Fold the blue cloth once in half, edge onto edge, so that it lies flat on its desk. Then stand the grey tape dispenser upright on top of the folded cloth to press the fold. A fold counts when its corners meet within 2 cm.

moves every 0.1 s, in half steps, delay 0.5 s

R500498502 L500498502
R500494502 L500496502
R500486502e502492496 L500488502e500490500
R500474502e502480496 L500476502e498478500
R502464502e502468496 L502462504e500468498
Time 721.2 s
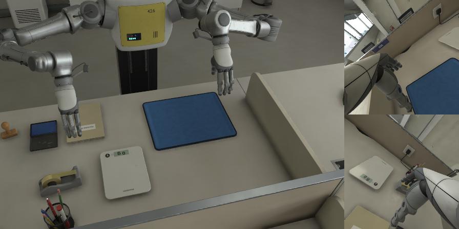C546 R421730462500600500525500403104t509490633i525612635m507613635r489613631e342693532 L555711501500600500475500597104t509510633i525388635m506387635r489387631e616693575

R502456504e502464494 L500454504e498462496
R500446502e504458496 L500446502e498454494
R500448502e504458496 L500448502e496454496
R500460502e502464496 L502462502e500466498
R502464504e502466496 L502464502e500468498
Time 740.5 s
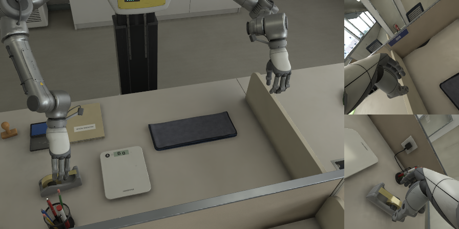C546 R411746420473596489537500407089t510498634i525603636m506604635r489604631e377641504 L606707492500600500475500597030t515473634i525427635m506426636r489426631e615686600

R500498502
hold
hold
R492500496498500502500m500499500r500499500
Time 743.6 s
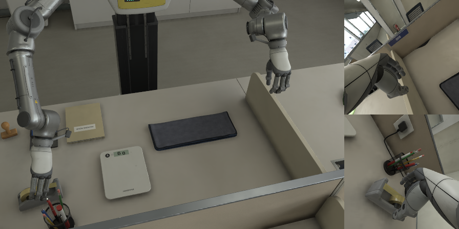C546 R396759406463590480532492406077t511504634i525598636m506597635r489597631e385656502 L606707492500600500475500597030t515473634i525427635m506426636r489426631e615687600

Ri500502500
hold
Rt500501500m500498500r500498500
Rt501505500i500496500m500495500r500495500
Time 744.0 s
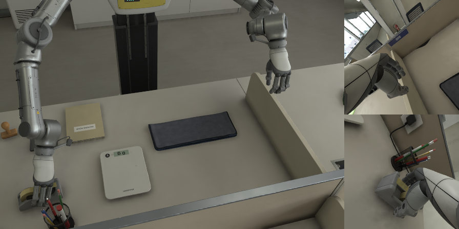C546 R395767406463590479532492406067t512511634i525594636m506594635r489596631e389664502 L606707493500600500475500597030t515473634i525427635m506426636r489426631e615686600

Rt501509500i500492500m500491500r500492500
Rt502510500i500490500m500490500r500490500
Rt502511500i500489500m500489500r500489500
Rt500498500i500490500m500501500r500501500
Rt501512499i500496499m500497499r500498500
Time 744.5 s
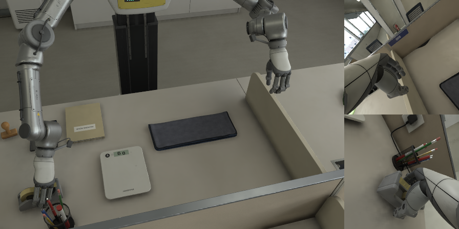C546 R395767406463590479532492406068t512509634i525594636m506593635r489594631e389665502 L606707493500600500475500597030t515473634i525427635m506426636r489426631e615686600

Rt502527495i499491498m500494498r500497499
Rt503538491i498485497m500490498r500495499
Rt503535491i498483497r500494499
Rt503537490i499480496m500486497
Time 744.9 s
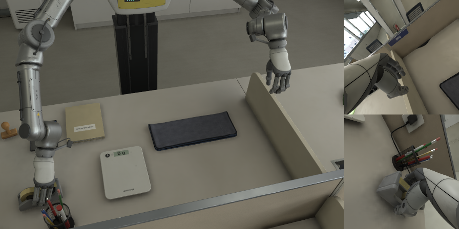C546 R396767405463590479532492406055t512514634i525583636m506586636r489587632e389665502 L606707492500600500475500597030t515473634i525427635m506426636r489426631e615686600

R500484506t503536491
R500470506t503536491
R500450504t503536490i498480496
R502438506t503537490
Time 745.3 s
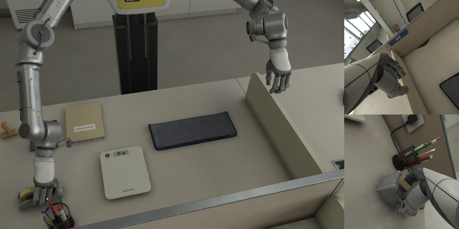C546 R395767406462590479532492406052t513517634i525584635m506586635r489588631e389665503 L606707493500600500475500597030t515473634i525427635m506426636r489426631e615686600

R502438506t503537490
R504452506t503537490
R504472506t503537490
Rt503537490
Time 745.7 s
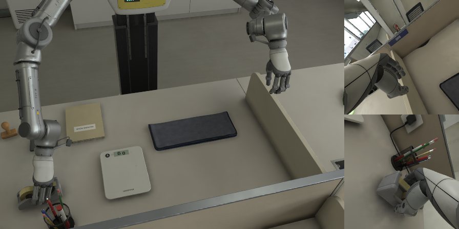C546 R395762405463590479532492406052t513516634i525584635m507586635r489588631e387661502 L606707492500600500475500597030t515473634i525427635m506426636r489426631e615687600

Rt503537490
Rt503537490
Rt503537490
Rt503537490
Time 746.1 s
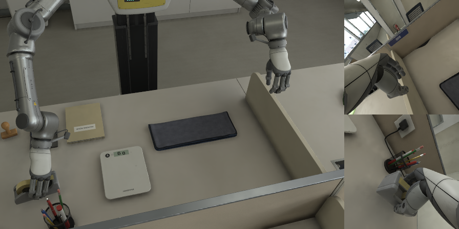C546 R396754406463590479532492406052t513516634i525584635m507586635r489588631e384654502 L606707493500600500475500597030t515473634i525427635m506426636r489426631e615686600

Rt503537490
R500492508t503537490
Rt503537490
R502492506t503537490
Rt503537490
Rt503537490
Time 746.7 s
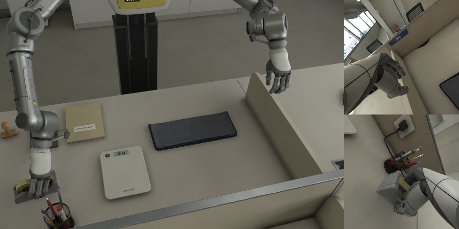C546 R395754406463590479532492406052t513516634i525584635m507586635r489588631e383654502 L606707492500600500475500597030t515473634i525427635m506426636r489426631e615686600

R512494512t503537490
R530494522t503537490
R554494537t503537490
R573492549t503537490
R587492557t503537490
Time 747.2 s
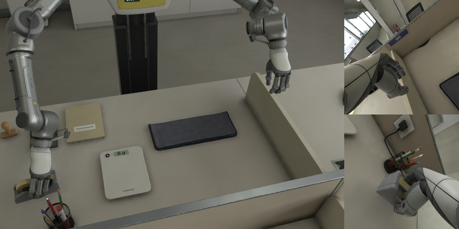C546 R396754406463590479532492406052t513516634i525584635m507586635r489588631e383653502 L606707492500600500475500597030t515473634i525427635m506426636r489426631e615686600

R595492561500502500500t503537490
R597494563t503537490
R597494561t503537490
R597496561500502502500t503537490
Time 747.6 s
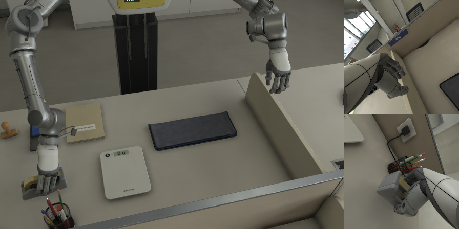C546 R407754413463590479532491406052t513516634i525584635m507586635r489588631e383651502 L606707492500600500475500597030t515473634i525427635m506426636r489426631e615686600

R595496561t503537490e552504485
R597496561t503537490e558506485
R595494561502502500500t503537490e558506487
R595494559t503537490e560508489
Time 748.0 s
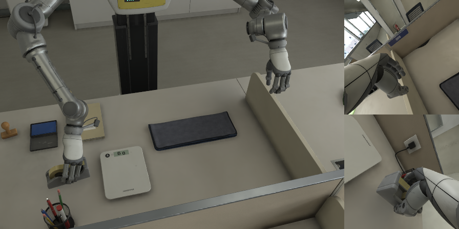C546 R424754424463590479531491405052t513516634i525584635m507586635r489588631e387649500 L606707492500600500475500597030t515473634i525427635m506426636r489426631e615686600

R595496559t503537490
R595496561t503537490
R595494561500502500500t503537490
R595494561t503537490
